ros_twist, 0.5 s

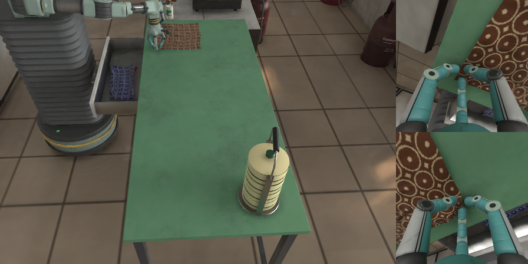R 637 -78 814, 1 -6 -100, -87 -49 2, 16, tips 0 -19 145, 12 7 145, -13 8 144. L 636 202 814, 2 6 -100, 85 -53 -2, 17, tips 0 14 145, 12 -7 146, -18 -11 145. Base. Camera 767 -1699 1847, 5 67 -74, 100 -6 1

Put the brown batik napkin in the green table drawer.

right_twist: {linear: {x: 0.000, y: 0.000, z: 0.000}, angular: {x: 0.00, y: 0.00, z: 0.00}}
right_gripper: {position: 0.022}
right_thumb: {thumb_x: 0.000, thumb_y: 0.000, thumb_z: 0.000}
right_index: {index_x: 0.004, index_y: 0.002, index_z: 0.000}
right_middle: {middle_x: 0.000, middle_y: 0.000, middle_z: 0.000}
left_twist: {linear: {x: -0.007, y: -0.001, z: 0.014}, angular: {x: 0.00, y: 0.02, z: 0.00}}
left_gripper: {position: 0.021}
left_thumb: {thumb_x: 0.000, thumb_y: 0.000, thumb_z: 0.000}
left_index: {index_x: 0.000, index_y: 0.000, index_z: 0.000}
left_middle: {middle_x: 0.000, middle_y: 0.000, middle_z: 0.000}
cmd_vel: {linear: {x: 0.000, y: 0.000}, angular: {z: 0.000}}
